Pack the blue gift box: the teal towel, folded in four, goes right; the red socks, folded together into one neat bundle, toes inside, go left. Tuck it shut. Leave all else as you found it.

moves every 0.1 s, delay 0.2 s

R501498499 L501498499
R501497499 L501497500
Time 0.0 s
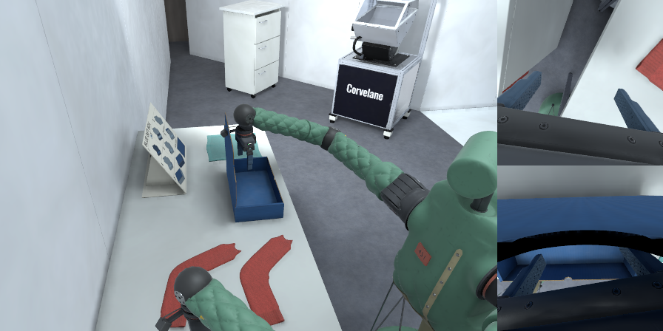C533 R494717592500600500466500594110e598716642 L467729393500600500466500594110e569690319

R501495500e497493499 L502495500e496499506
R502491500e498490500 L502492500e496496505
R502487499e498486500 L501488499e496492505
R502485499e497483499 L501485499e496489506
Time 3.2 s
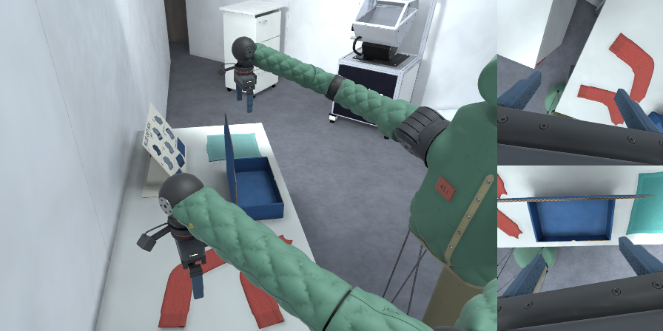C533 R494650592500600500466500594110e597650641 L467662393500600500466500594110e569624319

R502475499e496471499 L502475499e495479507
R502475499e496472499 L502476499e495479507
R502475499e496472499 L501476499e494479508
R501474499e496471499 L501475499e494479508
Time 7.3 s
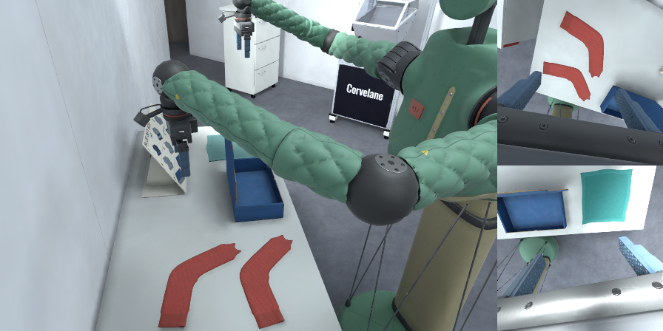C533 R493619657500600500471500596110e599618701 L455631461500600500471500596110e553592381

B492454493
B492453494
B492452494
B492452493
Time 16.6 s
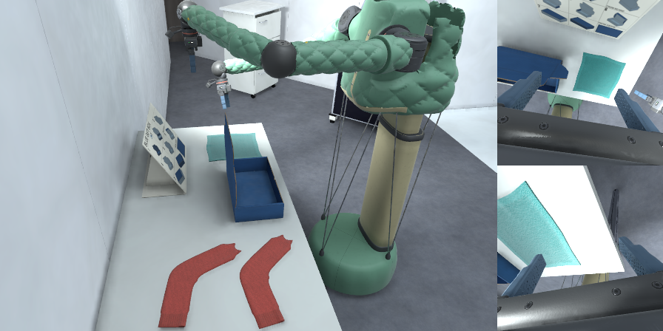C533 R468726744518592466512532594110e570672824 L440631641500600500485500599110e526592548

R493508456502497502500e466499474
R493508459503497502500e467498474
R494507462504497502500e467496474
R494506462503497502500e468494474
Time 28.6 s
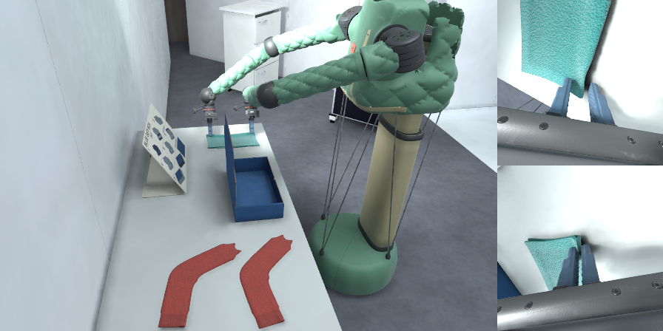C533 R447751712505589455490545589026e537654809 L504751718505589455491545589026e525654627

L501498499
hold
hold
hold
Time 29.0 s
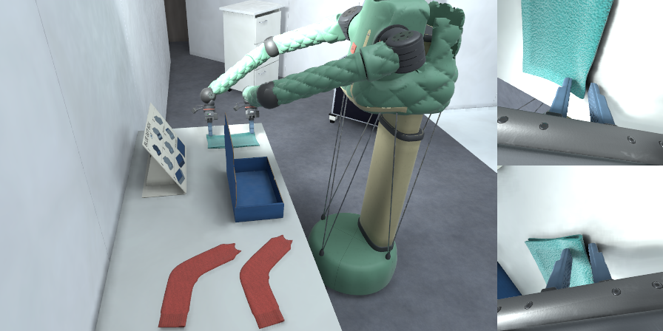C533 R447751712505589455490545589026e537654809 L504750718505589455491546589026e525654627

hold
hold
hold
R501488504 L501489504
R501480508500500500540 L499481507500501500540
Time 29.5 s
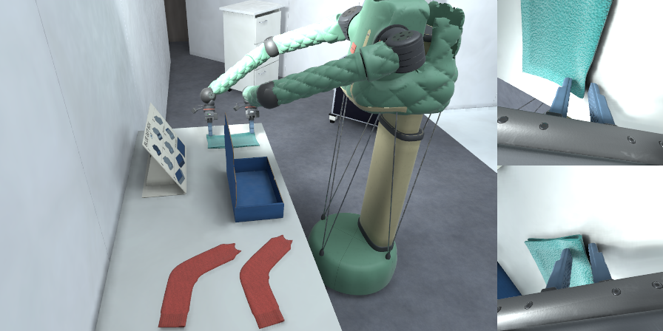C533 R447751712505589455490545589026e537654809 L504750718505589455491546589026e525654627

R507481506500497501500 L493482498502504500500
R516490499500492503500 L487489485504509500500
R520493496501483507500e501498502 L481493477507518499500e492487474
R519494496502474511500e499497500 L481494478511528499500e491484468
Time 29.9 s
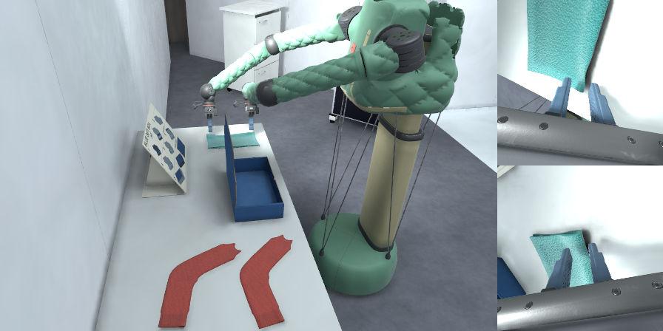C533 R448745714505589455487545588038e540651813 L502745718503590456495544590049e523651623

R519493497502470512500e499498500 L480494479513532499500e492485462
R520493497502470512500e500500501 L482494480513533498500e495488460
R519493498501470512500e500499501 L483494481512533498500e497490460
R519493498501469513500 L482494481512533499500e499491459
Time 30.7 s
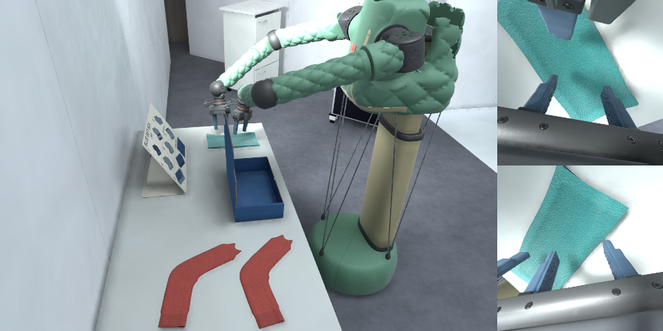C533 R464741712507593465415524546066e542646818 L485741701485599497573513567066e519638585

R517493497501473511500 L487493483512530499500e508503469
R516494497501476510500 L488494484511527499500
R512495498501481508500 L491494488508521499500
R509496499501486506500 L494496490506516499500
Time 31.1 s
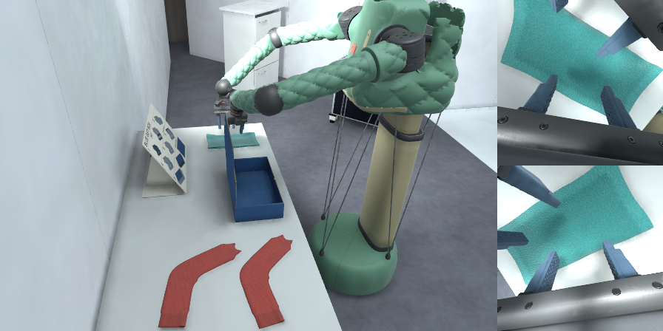C533 R471739711505595469401507507066e544644821 L479738693491597521596503529066e522638569

R505497499500493503500 L498497495503508500500
R502498499500498501500 L500498498501502500500
L502498500
L502499499500500500500
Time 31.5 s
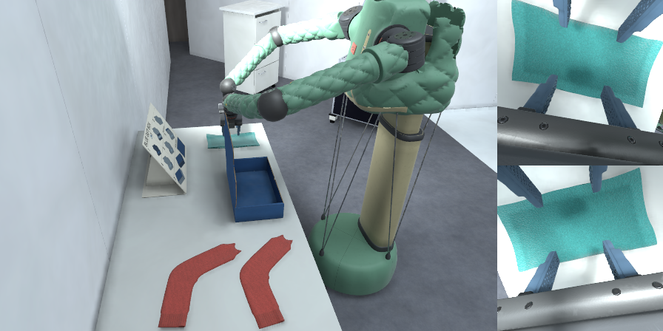C533 R474738711503596471401500490066e545643822 L476737690497596529599500511066e524639565

R501501499 L502501499
R500513500500497500500 L503514499500497500500
R500526500500495500500 L503528499500495500500e502519511
R500529500500496500500 L503531499
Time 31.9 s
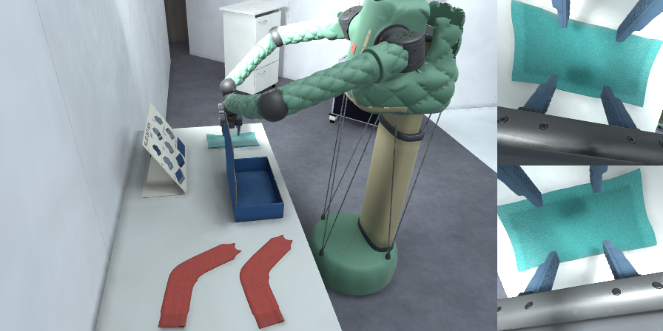C533 R474739711503596471401500489066e545644821 L476738690497596529599500511066e524640565

R500525500 L501524499
R501515499 L501515499
R502509499500500500487 L501509499500499500487
R502504499 L502504499
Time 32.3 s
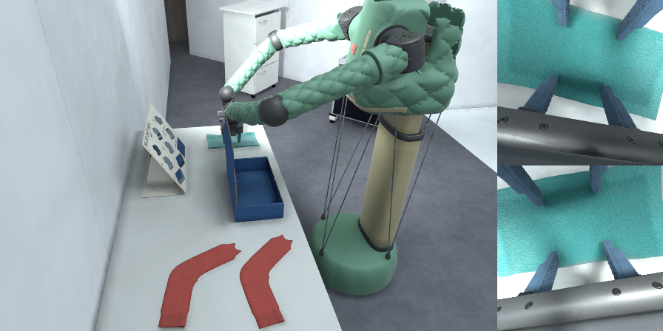C533 R473751711505596471401500484066e544649818 L477751690496596529599500515066e525647568

R502503499501500500490 L502503499500500501490
R501503500501500500490 L501503499500500500490
R501503500500500500490 L501504499500500500490
R501503500500501500490 L501504499500500500490
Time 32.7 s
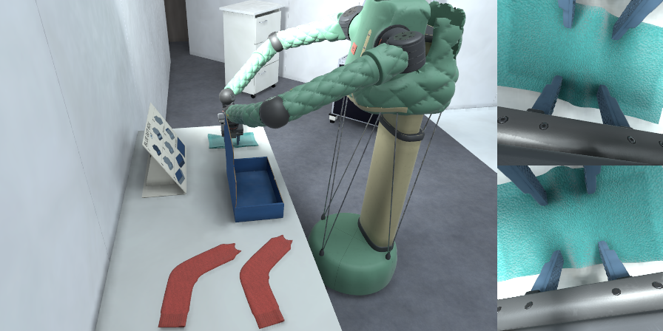C533 R473752711505596471401500484053e544650818 L477752690495596529599501515055e526647568

R501503501500501500490 L502503498500500500490
R502503501500500500490 L502503498500500500490
R502502501501500500490 L502502498500500500490
R501501501501500500490 L502502498499500500490
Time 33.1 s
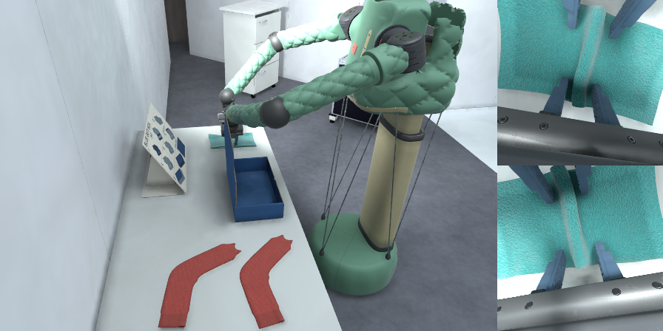C533 R473752711504595470401500484044e544650818 L477752690495595529599500515034e526648568

R501501501501500500490 L502501498499500500490
R502501501500500500490 L502501499500500500490
R502501500500500500490 L502501499500500500491
R502500500501500500490 L502501498500500500492
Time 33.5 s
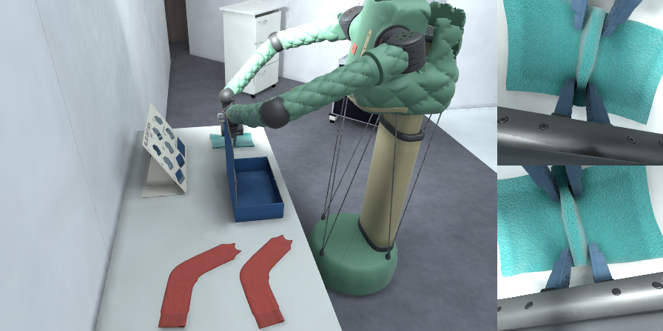C533 R473752711505596471401500484025e544650818 L477751690495596529599501515016e526647568

R501499500501501500491 L501500498500500500494
R501494500500501500492e496497497 L501494498499499499494
R501488500500500500493 L502487498499499500494
R501483500501500500494 L502482499500500500495
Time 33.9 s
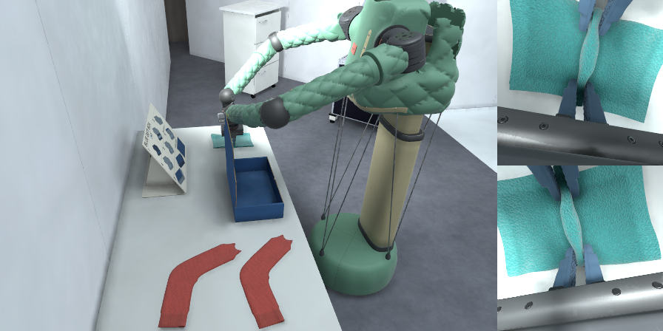C533 R473751711505596471401500485013e544649818 L477751690495595530599500515011e526647568

R502481499501500500495 L502481498500501500495e497492501
R502486499500500501495 L502486498
R502493500500500501495
hold
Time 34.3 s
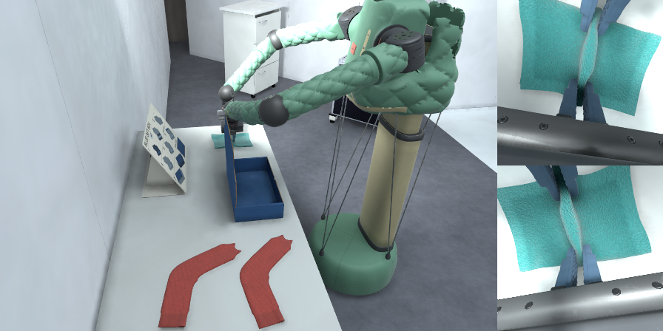C533 R473746711505596471401500485010e544646819 L477746690496595529599500515011e525644566

hold
hold
hold
hold
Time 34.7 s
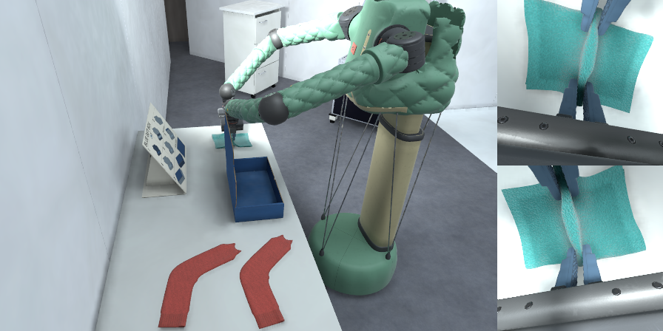C533 R473745711504596471401500485010e544646820 L477744690495596529599500515010e525643566

R501485499 L502486499
R502471499 L502471498
R504455497 L504455496e496478493
R508447493 L508447492e496472489
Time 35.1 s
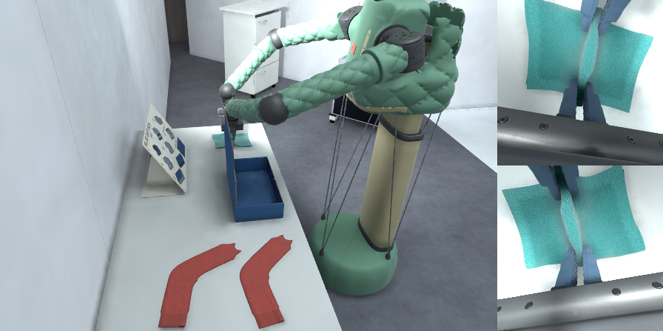C533 R473743711504596471401500485010e544645820 L477743690496596529599500515010e525642565

R513443488500500503500 L513444487499500503500e499468482
R518446483499500506500 L518447481499500506500e503469476
R523452477499500508500 L523453476499500508500e506470473
R526457471499500509500 L526458471498500508500e510474468
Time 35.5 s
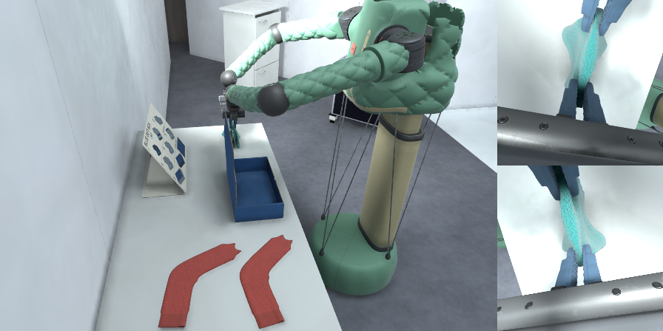C533 R477720707501596471401496485010e546636825 L480719686492595529599504515010e525625555

R526464465499500509500 L525464463498501508500e515478463
R524470458499500508500 L523470457498501508500e519481460
R520478452499501509500 L520480451498500508500e523485458
R516486447499501509500 L516487446498500508500e528488454
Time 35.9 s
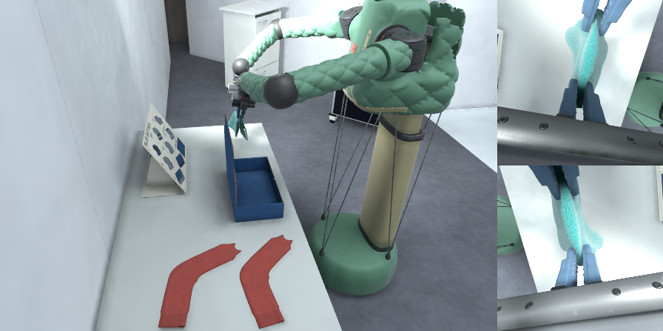C533 R487703694489594469402484485009e543634824 L491702673480594527598516514010e532614537

R513492444499500509500 L512493443498500508500e532495454
R511496443499500509500 L510497442498500509500e535497455
R510498443498500509500 L509500441498500509500e539498454
R509498442499501509500 L509499441498501508500e542499456
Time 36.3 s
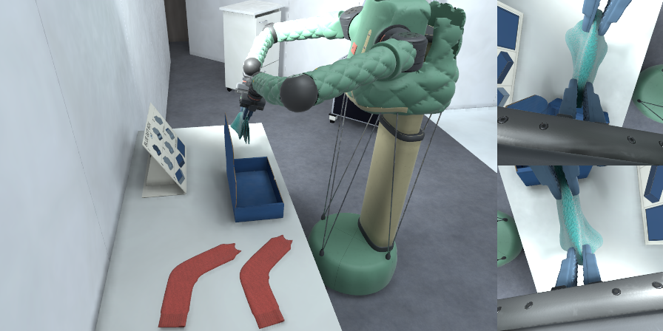C533 R493698672477592467405472486009e532640810 L497698651469592526595528514010e545610517

R508500443 L508501442499500505500e543498459
R505501443500500503500 L504503441499500502500e542495464
R501503442 L500505440e542494467
R497506443 L496507441e540496471
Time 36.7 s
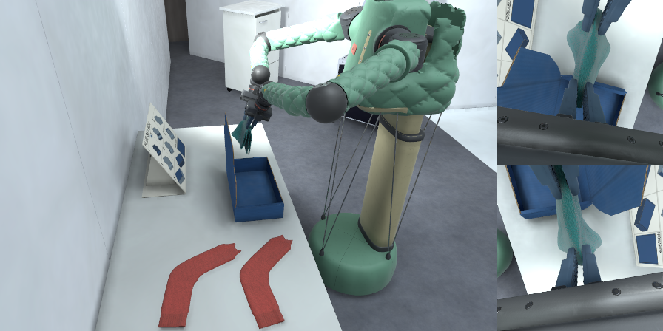C533 R496698647469589466408463487009e520647788 L500698627460588525592537513010e564609499

R492507449 L492507448e532498479
R490507455 L490508454e525499485
R491505466 L491506465e516499491
R495504478 L494505476e509500495
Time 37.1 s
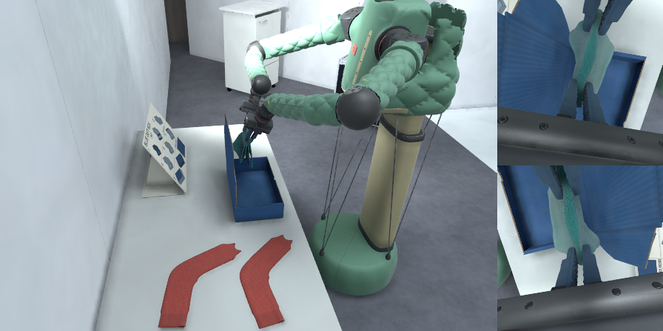C533 R494702624469589466408463487009e512652766 L497701603461589525592537513010e581607488

R498502489 L496502488e502501499
Le498501501
hold
L501499500
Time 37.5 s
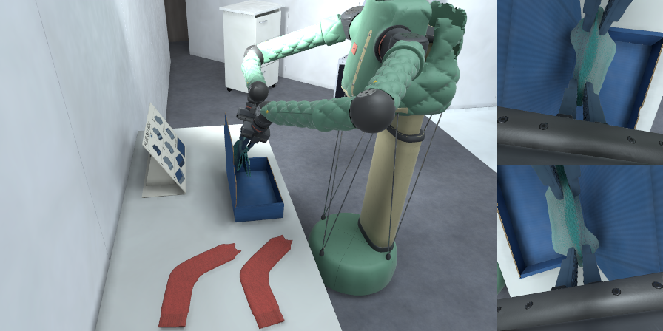C533 R492703615469589466408462487009e510653760 L495703594461588525592537513010e584606486

R501499501
hold
R498501501500500501500 L499502500499500501500
R490513501499500506500 L491513499499500506500
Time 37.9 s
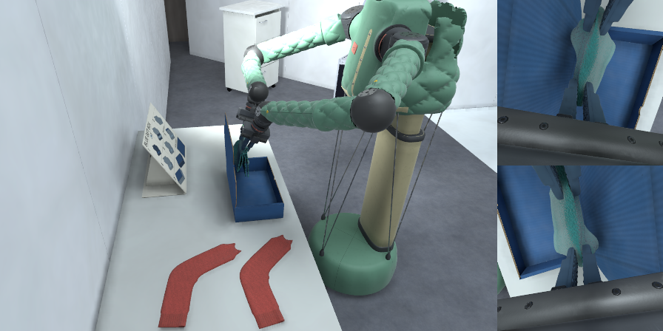C533 R492703615469589466408462487009e510653760 L495703594460589525592537513010e585607485

R482525500498500512500 L482525498498499512500
R480534499498500515500 L479534498498499514500
R480538499498501514500 L480538498497500514500e490535509
R486539499499501511500e507522494 L486539498498500511500
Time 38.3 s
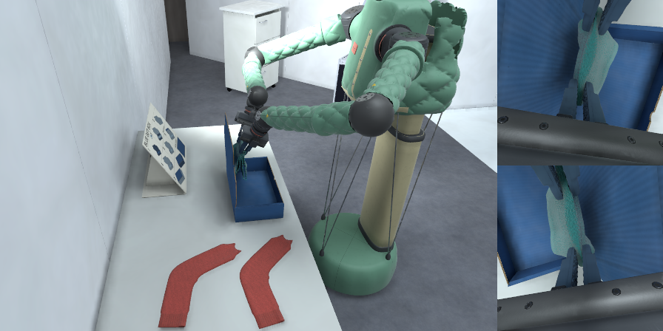C533 R486711614460584464413453487009e512659760 L490710594451584523587547512010e583615487

R494535501 L494536500499500506500
R506530503500500501500 L506531501500500501500
R518524504500500496500 L517524503500500496500
R528521506501500491500 L528521504501499491500
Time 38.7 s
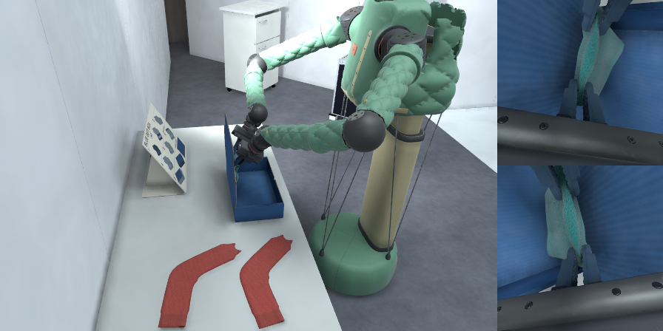C533 R482727614450579464419443489009e516667759 L485726593442578522581557511010e582627489

R535521507502500487500 L535520506501499487500e491495504
R537521507503500484500 L537522506501500483500e487490505
R536522507503500482500 L535522505502500481500e484491508
R533523506503500481500 L533523505502500481500e483493509
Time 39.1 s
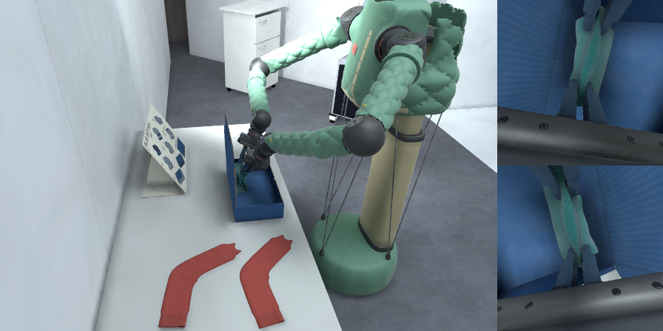C533 R494736615462585465411455488009e518671760 L497736595453585523588545513010e581626490

R529523506503500482500 L529523505502500483500e482495510
R524520505502500485500 L523520504502500485500
R518517504502500488517 L518516503501500487516
R511508503501500492500 L510508502
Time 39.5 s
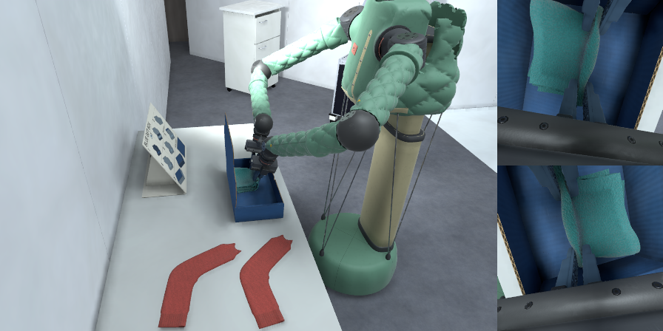C533 R506746617484593468403479487009e520674759 L509745596475593527597522514010e576624492

R505501502 L504502501500501497500
hold
L501498501
hold
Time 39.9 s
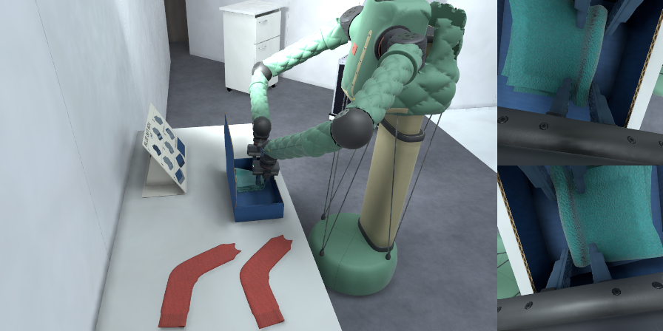C533 R509749618492595469402488486026e521675759 L513749597484595528598513514026e575624493

hold
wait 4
R501499502 L501499502
L501499503
hold
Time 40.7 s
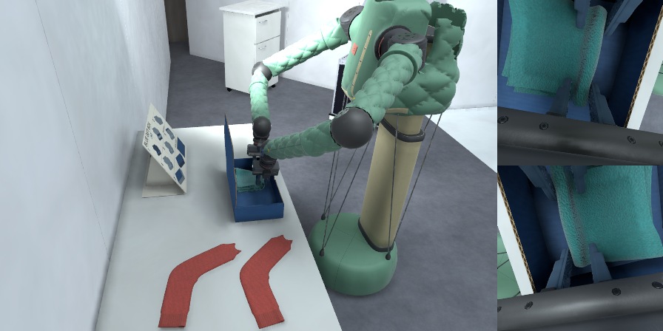C533 R509749618493595469402488486026e521675759 L513749597484595528598512513026e574624493

hold
R501497502 L501497501
R501487505 L503487498
R502476508500500500510e493486505 L505475495500500500510
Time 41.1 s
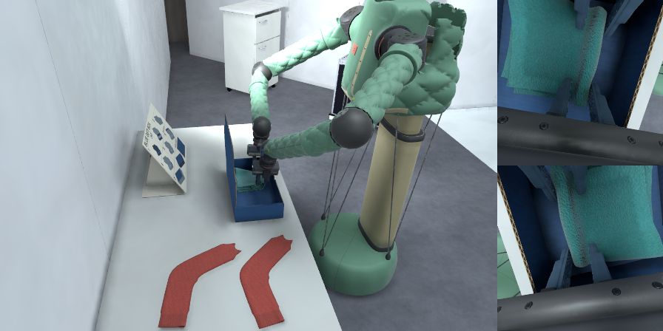C533 R509749618493595469402488486026e521675759 L513748597484595528598512514026e574624493

R503470507e492484504 L504465495
R502470503 L503459497
R502472499 L503459495
R502472498 L504460488500499500500e515479490
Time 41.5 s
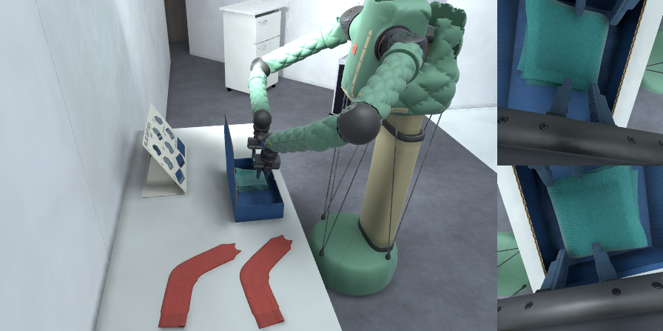C533 R510738620492595469402488487036e518669762 L514735595484595528598512514036e579616489

R502472497501503500500 L506465481499495499500e519479488
R503472495502508499500 L507468474499489497500
R505473494504518496500 L509474468498476494500
R505475493506527494500 L511480464497465491500
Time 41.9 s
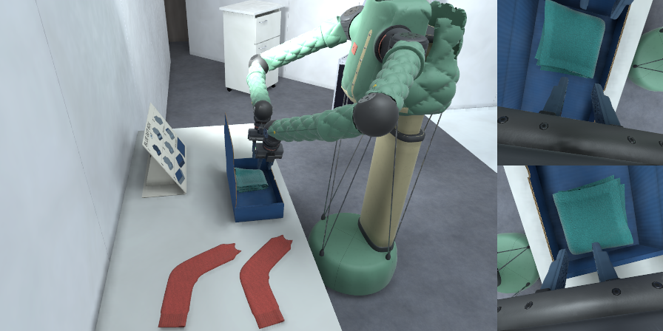C533 R510728619492595470401488490036e516666761 L515722589484595526598512519036e586609485

R506476492507531493500 L511483461496459490500e521494491
R507476490508532492500e493503466 L510485460496457490500e520494492
R507478489508532493500e494503464 L511486461496458490500e519496493
R508478488507531494500e496503464 L511486462496459490500e518496494
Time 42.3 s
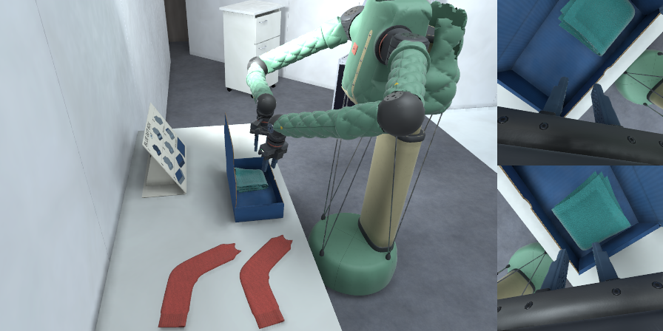C533 R513717615492598484406498533036e513667749 L520713570486598512571501571036e603605477

R510482488506528494500 L511487465496462491500e514498495
R509483489506525494500 L511487470497466492500e511498496
R507487491505520495500 L509490477498473494500e508499497
R505490493503515497500 L506492483498480495500e504500498
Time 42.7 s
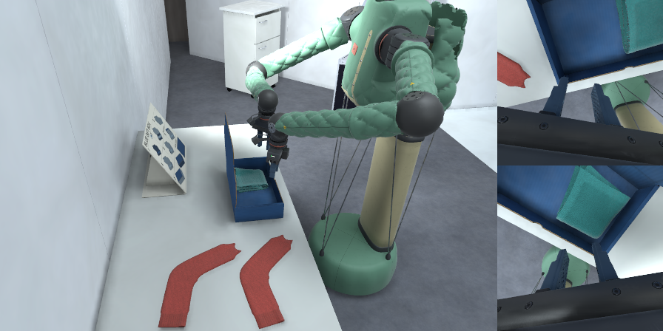C533 R516709609497600497428500569036e513669736 L524708555496600502522499598036e612603474

R503495498501508499500 L503496492498490497500e498501500
L501497498499497499500e495500501
R501499502500500500500 Le494500501
R501499501
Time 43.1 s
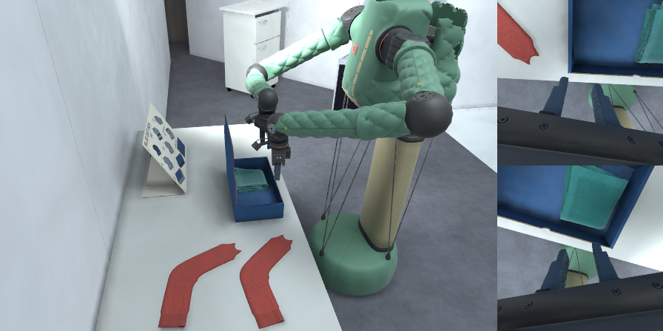C533 R517707607500600500439500579036e513670732 L526706549500600500503500600036e614603474

hold
B500503500
B500508500
B499513499
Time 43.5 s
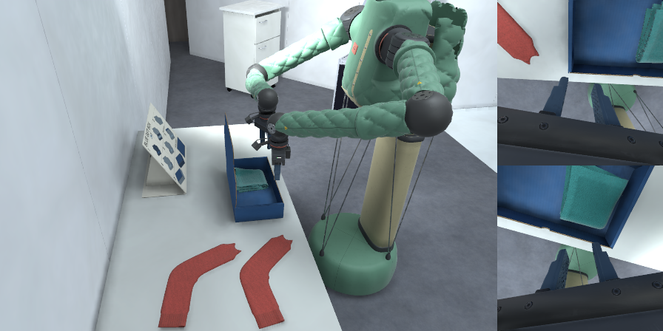C533 R517707607500600500438500579036e513669731 L526706549500600500503500600036e615603473

B499518499
B499524500
B498529500
B498534499
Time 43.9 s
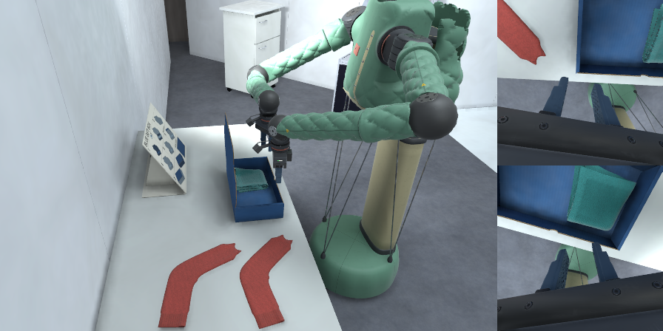C533 R519707599500600500438500579036e514669723 L527706542500600500503500600036e616603466

B498538499
B498541499
B497543499
B497546499
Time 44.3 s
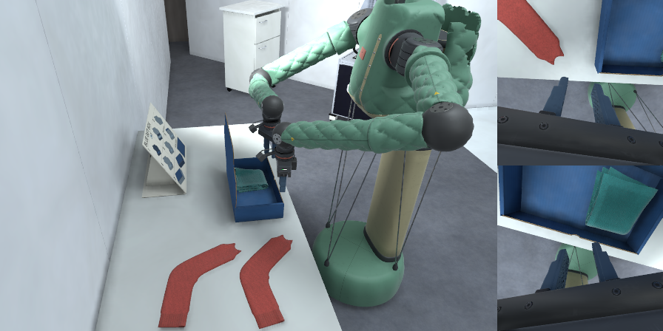C533 R522707584500600500439500579036e518669708 L530706527500600500504500600036e619603450

B497548500
B497549500
B497549499
B498548499
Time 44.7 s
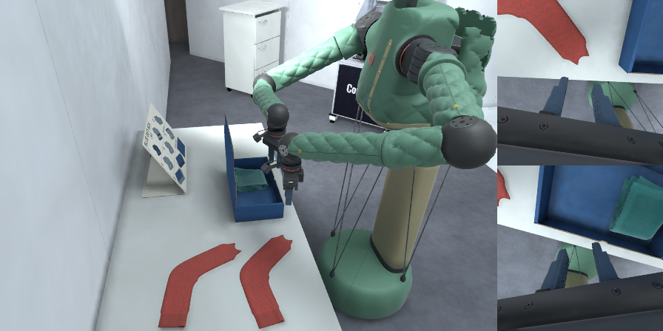C533 R526707564500600500439500579036e522669689 L534706507500600500504500600036e623603431

B498548499
B497546499
B497544499
B498542500
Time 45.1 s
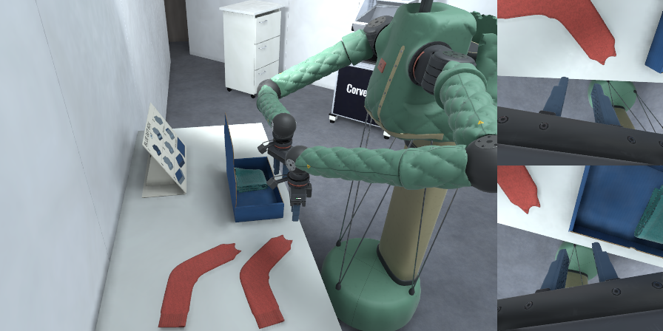C533 R530707545500600500439500579036e526669670 L537706487500600500504500600036e625603411

B498538500
L501499501 B498533500
B498530499
B498525499
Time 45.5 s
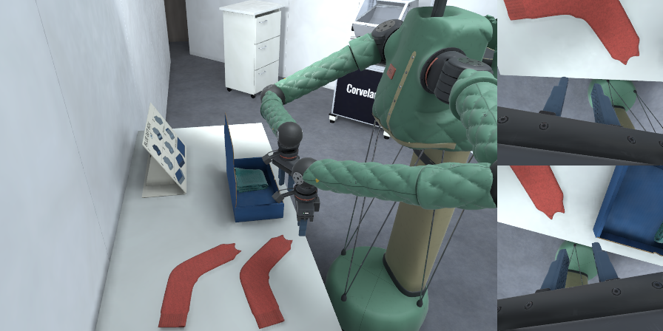C533 R533707528500600500439500579036e530669654 L541706471500600500504500600036e628603395

B499519500
B500513500
B500508500
hold
